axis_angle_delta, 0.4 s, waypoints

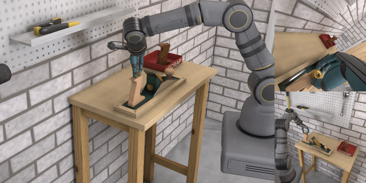R 502 -31 142, 1 1 -100, -5 -100 -2, 18, tips 12 25 104, 20 56 105, 5 56 105. Base. Camera 247 1173 669, 18 -88 -44, -98 -22 3

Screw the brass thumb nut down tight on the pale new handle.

position: 0.1 0.0 -0.1; rotation: -0.02 0.02 -1.00 41.3; gripper: 0.3; thumb: 0.1 1.0 -0.3; index: 0.0 -0.5 -0.1; middle: 0.0 -0.5 -0.3
